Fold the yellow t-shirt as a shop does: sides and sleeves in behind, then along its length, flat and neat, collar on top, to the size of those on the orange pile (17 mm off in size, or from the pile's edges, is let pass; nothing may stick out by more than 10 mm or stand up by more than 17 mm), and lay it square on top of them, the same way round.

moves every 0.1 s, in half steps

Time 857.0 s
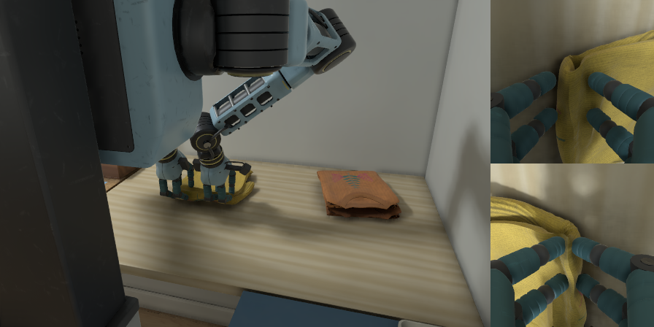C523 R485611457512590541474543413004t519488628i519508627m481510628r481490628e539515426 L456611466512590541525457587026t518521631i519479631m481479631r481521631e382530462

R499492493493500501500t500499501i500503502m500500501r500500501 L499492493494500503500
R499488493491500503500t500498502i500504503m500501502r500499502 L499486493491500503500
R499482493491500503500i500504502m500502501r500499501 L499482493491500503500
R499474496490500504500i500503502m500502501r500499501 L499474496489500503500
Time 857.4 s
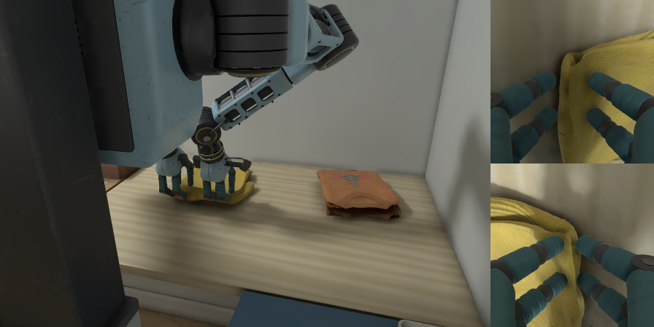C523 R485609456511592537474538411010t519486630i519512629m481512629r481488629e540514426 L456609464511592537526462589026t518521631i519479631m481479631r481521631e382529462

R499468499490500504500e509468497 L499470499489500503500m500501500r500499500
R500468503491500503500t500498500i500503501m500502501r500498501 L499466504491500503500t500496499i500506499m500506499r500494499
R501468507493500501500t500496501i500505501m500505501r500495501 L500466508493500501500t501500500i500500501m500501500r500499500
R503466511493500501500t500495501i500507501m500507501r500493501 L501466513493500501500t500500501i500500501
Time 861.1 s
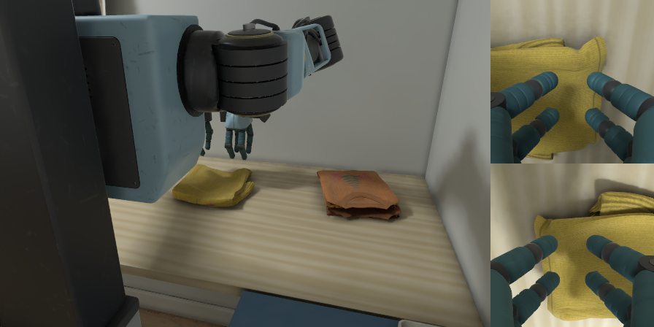C523 R495595494503600508472509404023t519480631i519520631m481520631r481480631e535518429 L464595504503600509528491595023t519520631i519480631m481480631r481520631e394528466

R499544499e496548501 L499544499e503546500
R499546499e497552500 L499548499e506552500
R500540497e499548501 L499542499e503548500
R500526497e500538500 L500526497e503538500
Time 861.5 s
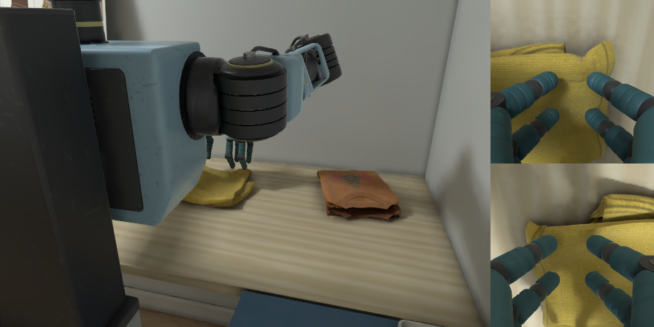C523 R495604494503600508472509404023t519480631i519520631m481520631r481480631e535526429 L464604504503600509528491595023t519520631i519480631m481480631r481520631e394536466

hold
hold
hold
hold
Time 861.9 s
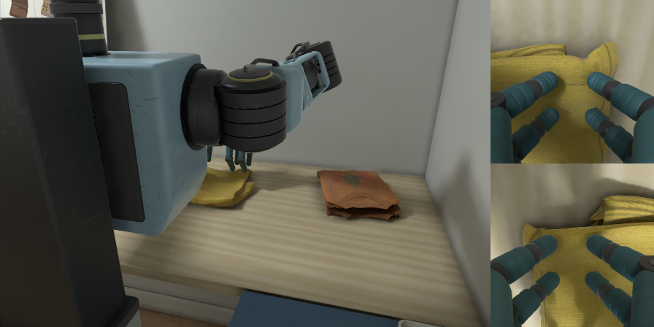C523 R495605494503600508472509404023t519480631i519520631m481520631r481480631e535528428 L464605504503600509528491595023t519520631i519480631m481480631r481520631e394539466

L499500499
R500500503 L500500503
R500500508 L501500507
R500500514 L503500511499500501500
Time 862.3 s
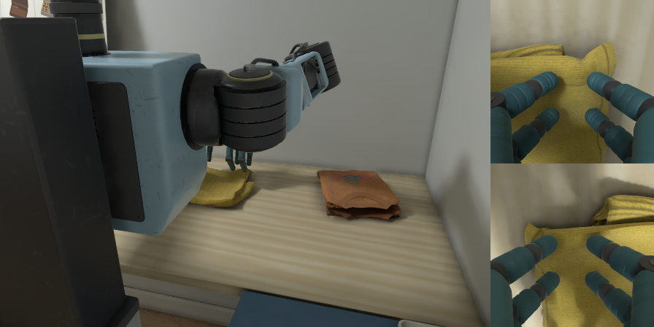C523 R495605495503600508472509404023t519480631i519520631m481520631r481480631e534528429 L464606505503600509528491595023t519520631i519480631m481480631r481520631e394539466

R501500518 L503500514
R503500520499500501500 L504500518
R504500521 L504500518
R503500523 L503500520499500499500
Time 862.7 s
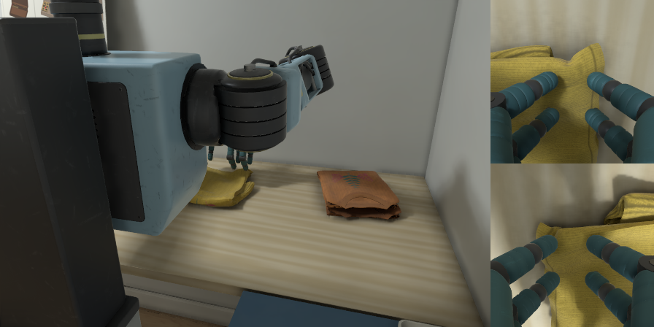C523 R496606499502600507472507404023t519480631i519520631m481520631r481480631e531530430 L465606508502600508528492596023t519520631i519480631m481480631r481520631e398539465

R501502524 L504502518
R503502523500500500500 L504502518499500501500
R503506520 L505506517
R505512517 L503514514
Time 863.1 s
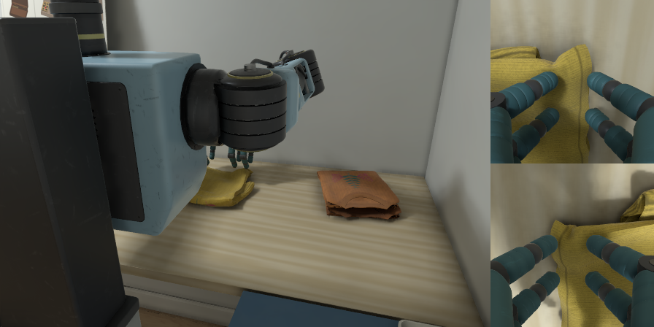C523 R496606503502600507472507404023t519480631i519520631m481520631r481480631e527532432 L466606512502600506528493596023t519520631i519480631m481480631r481520631e402540465

R504518516500500500500 L503522511
R504524510 L500526506
R501526504 L500524503
R500526500 L499524499
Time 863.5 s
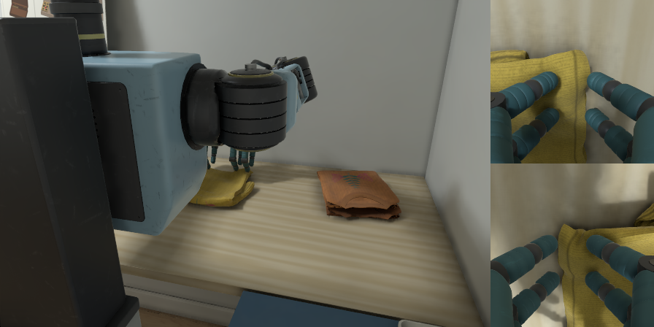C523 R497610506501600506472506404023t519480631i519520631m481520631r481480631e524535433 L466610513502600506529493596023t519520631i519480631m481480631r481520631e405542464

R500524497 L499520499
R499520499 L500518497
R500516497 L500514497
R499514496 L500512497
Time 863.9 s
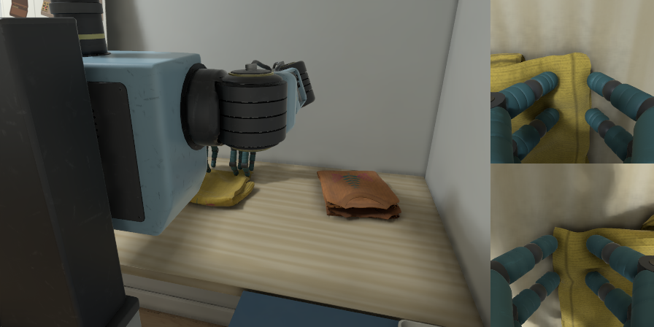C523 R497614506502600507472507404023t519480631i519520631m481520631r481480631e523538433 L466614513502600507528493596023t519520631i519480631m481480631r481520631e406544463

R500512497 L499510496
L499508496
hold
hold
L499500499
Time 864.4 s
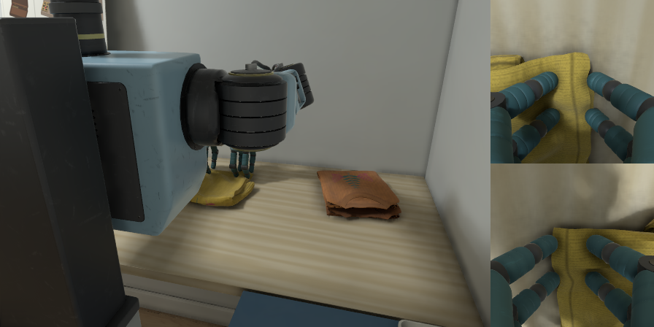C523 R497615506502600507472507404023t519480631i519520631m481520631r481480631e523539433 L466615513502600507528493596023t519520631i519481631m481481631r481520631e406545463

hold
Li500499501m500498501
R500502497m500501500 L500502497
Rt500505500i500495500m500496500r500505500 L500504497t500496500i500504500m500504500r500496500
R500504497 Li500505500
R500502500t500505500i500495500m500496500 L500504500i500505500m500504500r500495500
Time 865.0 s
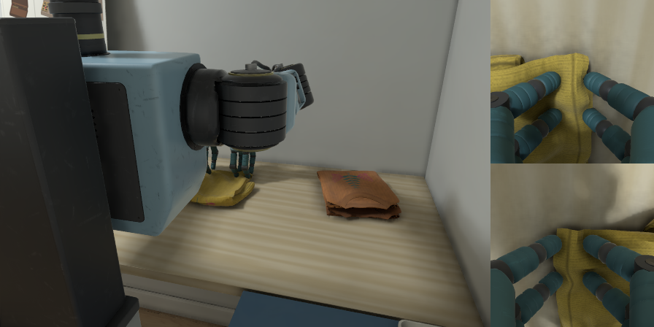C523 R497616505502600507472507404016t519484631i519516631m481517631r481484631e522539433 L466615513502600506528493596017t519517631i519483631m481483631r481517631e406545463

Rt500505500i500495500m500496500r500505500 Lt500496500i500505500m500504500r500495500
R500502503t500505500i500495500m500496500r500505500 L500504503i500505500
Rt500506500i500495500m500496500 Lt500496500i500505500m500503500r500495500
R501502501t500506500i500495500m500496500r500505500 L500504503t500496500i500505500m500503501r500495500
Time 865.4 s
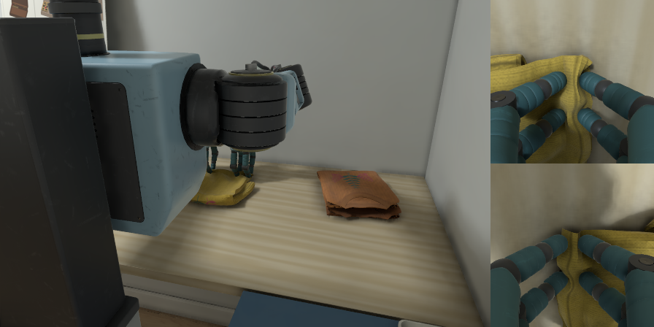C523 R497616506502600507472507404006t519490632i519512631m481513631r481488631e522539433 L466616514502600506529493596008t519513631i519488631m481487630r481512631e407545463

Rt500506499i500494499m500496500r500505500 Lt500496500i500505500m500503501r500495500
R501502501t500506500i500494500m500495500r500505500 L500504503t500496500i500505500m500503501r500495500
Rt500506500i500494500m500495500r500505500 Lt500496500i500506500m500504500r500495500
Rt500507499i500496499m500495500r500506500 Lt500495500i500506499m500505500r500494499
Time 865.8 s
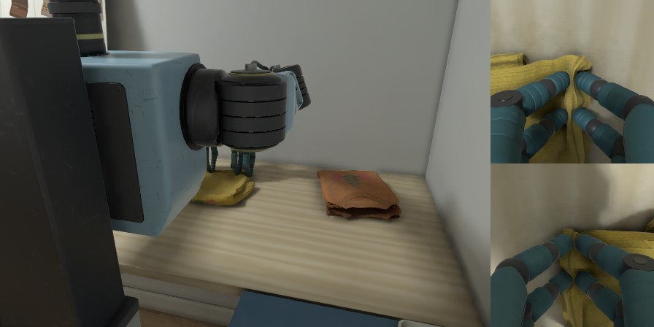C523 R497616506502600507472507404001t519494633i519510632m481510631r481492632e521540433 L466616514502600506528493596003t519510631i519491632m481489631r481509632e408545463

R500504500t500502499i500498499m500495500r500506500 L499506501t500495500i500507499m500505500r500494500
Rt500502498m500494499r500507499 Lt500499499i500503498m500505500r500494499
Rm500493499 Lt500499499i500503499m500500499r500493499
Rt500509496i500488495m500489495r500512494 Lt500491496i500514494m500511495r500488494
Rt500520489i500472484m500472483r500529482 Lt500479489i500530482m500527484r500472482
Rt500529480i500459469m500460468r500541466 Lt500470481i500542467m500540470r500461467
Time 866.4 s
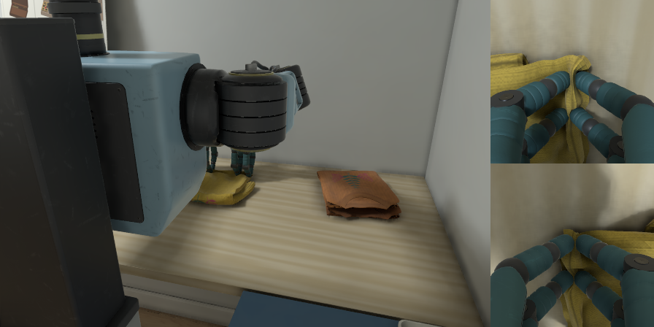C523 R497616507501600507472507404000t519495632i519510632m481509632r481494633e521540433 L466616514502600506528493596001t519508631i519492632m481490631r481505632e408545463

R500500497t500532477i500456464m500457463r500543461 L499502499t500468479i500544463m500543466r500459463
R500496497r500543461 L499498499
R499488496 L497490497t500469479
R499480493 L497482494
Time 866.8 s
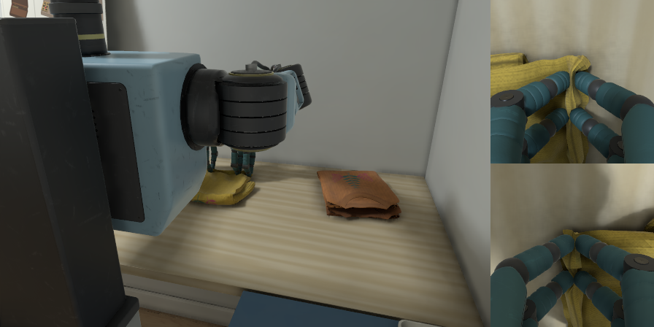C523 R497615507502600507472507404000t519495632i519510632m481509632r481494633e521539433 L466615514502600506528493596000t519508631i519492632m481490631r481505632e407545463

R497470489 L496472490
R497464486 L496464487
R496460484 L496458484
R495456483 L495456483
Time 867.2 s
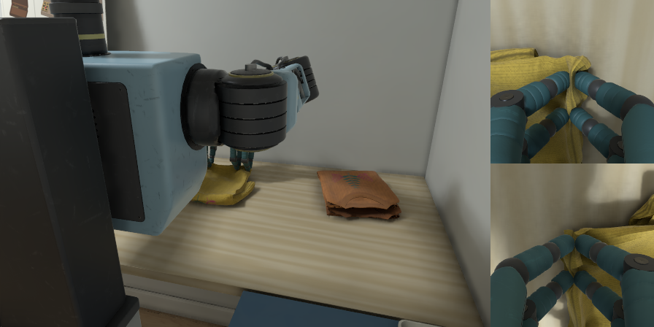C523 R497610505502600507472507404000t519495632i519510632m481509632r481494633e525535433 L466610513502600507528493596000t519508631i519492632m481490631r481505632e404542464

R496458482 L495458480
R496460479 L493462482
R497474483 L494474486
L496486490
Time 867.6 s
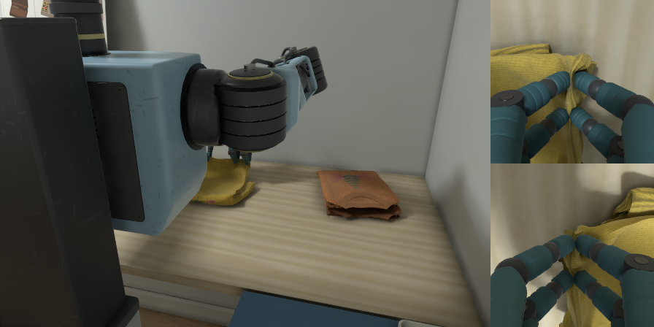C523 R496603502502600507472507404000t519495632i519510632m481509632r481494633e529531431 L465603510502600507528493596000t519508631i519492632m481490631r481505632e400539465

hold
L500498497
hold
hold
hold
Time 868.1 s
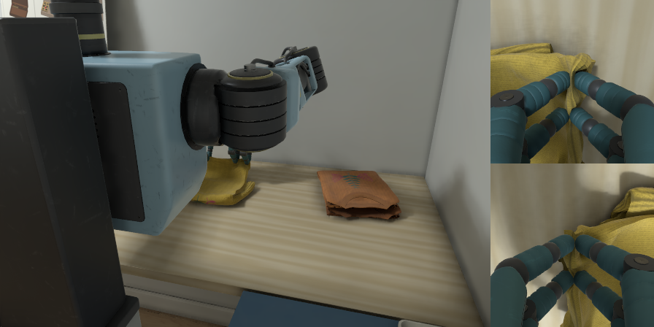C523 R496603502502600507472507404000t519495632i519510632m481509632r481494633e529531431 L465603510502600507528493596000t519508631i519492632m481490631r481505632e400538465

hold
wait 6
R499488493 L499488493
R499478487 L499478490499500499500
R499466482499500501500 L499466484497500500500
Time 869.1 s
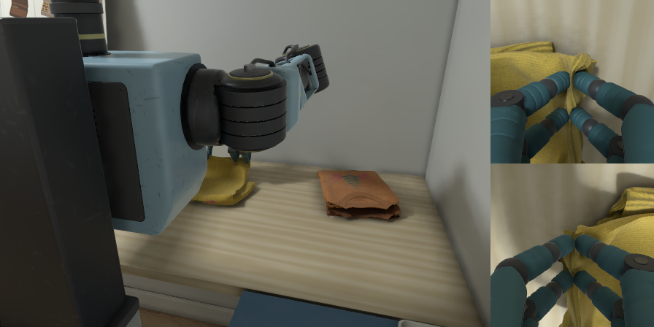C523 R496601501502600507472507404000t519495632i519510632m481509632r481494633e529530431 L465601509502600506529493596000t519508631i519492632m481490631r481505632e399538465

R497460477 L497460480
R497454472496500501500 L497454475
R496448467 L496448470497500500500
R495442460494500500500 L493442465496500501500
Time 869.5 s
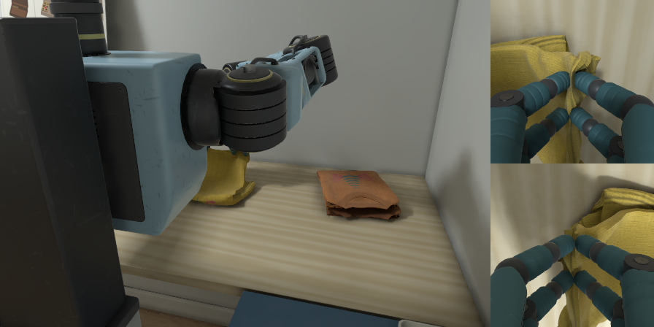C523 R495593496501600505472505404000t519495632i519510632m481509632r481494633e533525429 L465593505502600505528495596000t519508631i519492632m481490631r481505632e396534466

R491438456 L491436459
R488434450496500501500 L489432452496500501500
R485432445496500501500e519456479 L486430449494500503500
R485432442494500503500e519460479 L484434443
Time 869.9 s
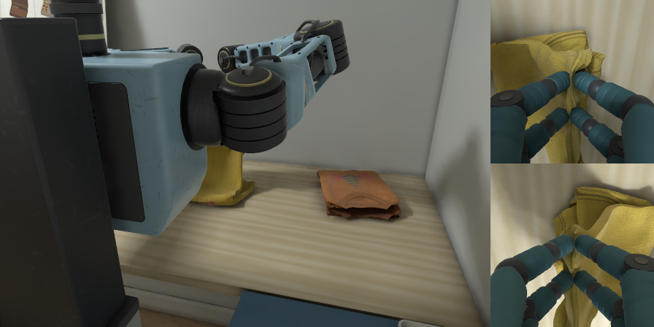C523 R493582488500600503472503404000t519495632i519510632m481509632r481494633e538519425 L463582497501600503528497596000t519508631i519492632m481490631r481505632e392529466

R485436442493500501500 L484438443494500503500
R484446443 L484448443
R484458446 L485458448494500500500
R485468450497500500500 L485470450
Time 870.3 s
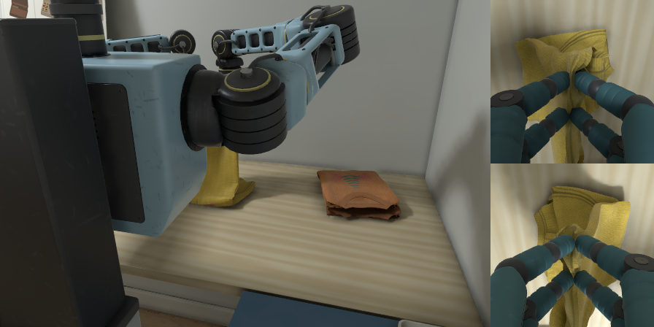C523 R490573479500600501472501404000t519495632i519510632m481509632r481494633e541513421 L460573488500600501528499596000t519508631i519492632m481490631r481505632e387525465

R486476455 L488478456
R489482460 L489482460
R492488466 L492486466
R495494477 L493492476
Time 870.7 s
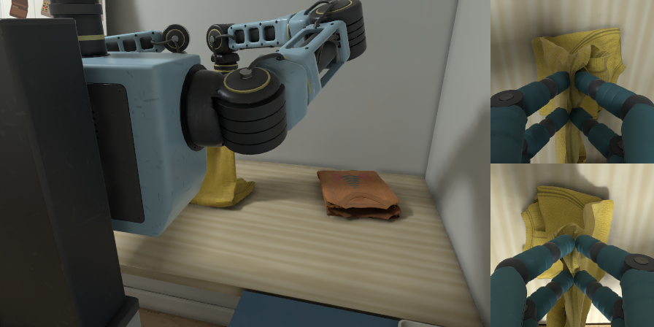C523 R488570472500600500472500404000t519495632i519510632m481509632r481494633e543511419 L458570481500600500528500596000t519508631i519492632m481490631r481505632e384524465

hold
R499498496
hold
hold
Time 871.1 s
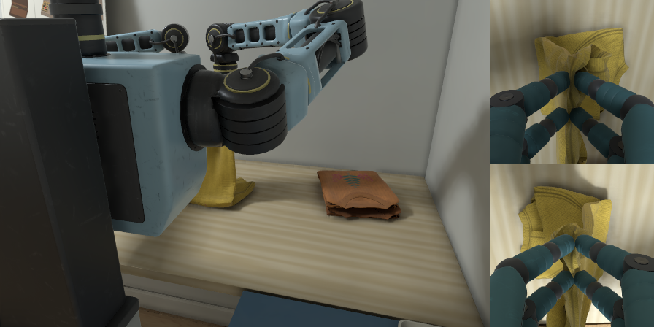C523 R488570472500600500472500404000t519495632i519510632m481509632r481494633e543510418 L458570481500600499528500596000t519508631i519492632m481490631r481505632e383524465

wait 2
B499500500
B490500500
B476500500
B464500500
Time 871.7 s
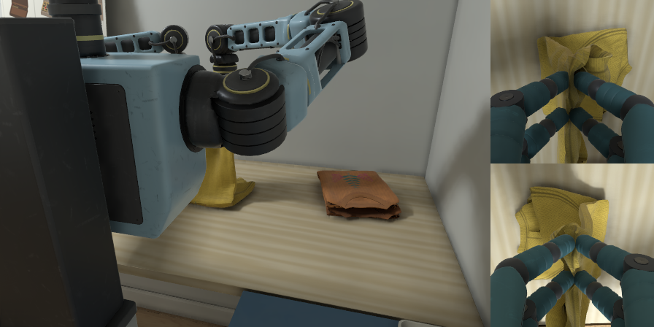C523 R488571469500600499472499404000t519495632i519510632m481509632r481494633e542510414 L457571478500600499528501596000t519508631i519492632m481490631r481505632e382524461

B463500500
B473500500
hold
hold
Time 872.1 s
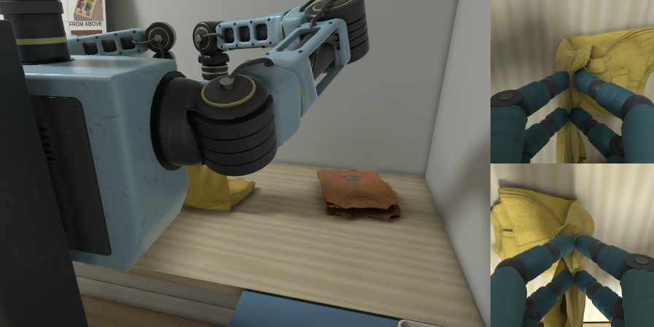C523 R484569454500600501472501404000t519495632i519510632m481509632r481494633e539510403 L453569463500600500528499596000t519508631i519492632m481490631r481505632e379524450

hold
hold
hold
hold
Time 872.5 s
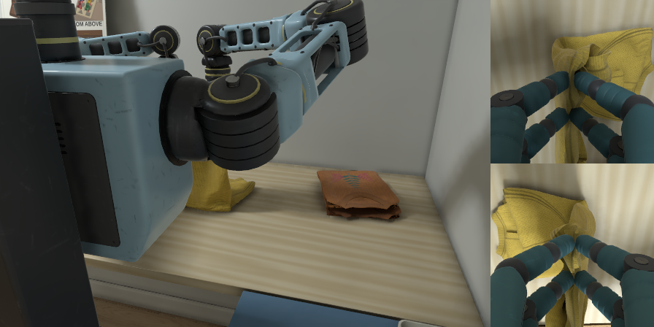C523 R485570458500600500472500404000t519495632i519510632m481509632r481494633e540510404 L454570467500600499529501596000t519508631i519492632m481490631r481505632e379524451

hold
hold
hold
hold
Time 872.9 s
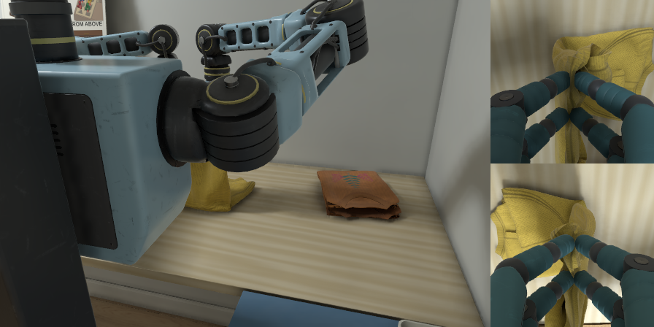C523 R485570457500600500472500404000t519495632i519510632m481509632r481494633e540510404 L454570466500600499528501596000t519508631i519492632m481490631r481505632e379524450

hold
hold
hold
hold
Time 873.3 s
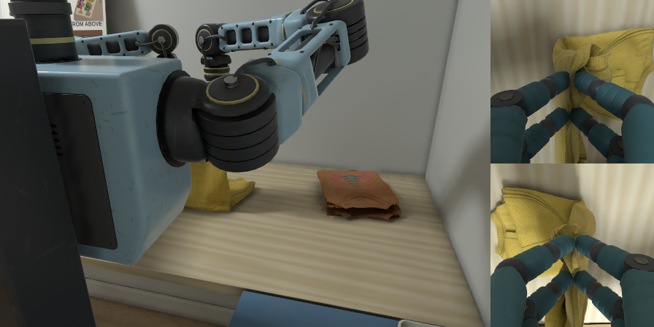C523 R484570457500600500472500404000t519495632i519510632m481509632r481494633e540510404 L454570466500600500529500596000t519508631i519492632m481490631r481505632e379524450

hold
hold
R497500489 L497500489
R495502477 L496502479
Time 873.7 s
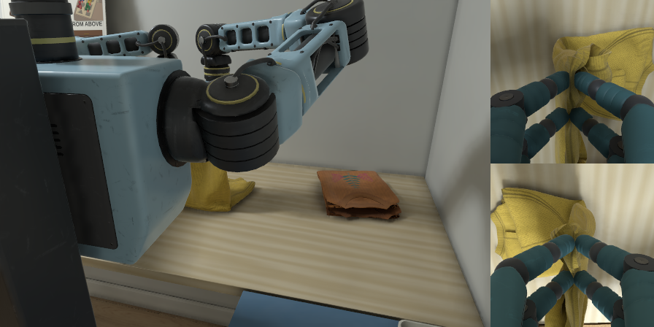C523 R484570457500600500472500404000t519495632i519510632m481509632r481494633e540510404 L454570466500600499529500596000t519508631i519492632m481490631r481505632e379524450

R493504470 L493504470
R492506466 L492506466
R492506466 L490508465
R490508462 L490510462
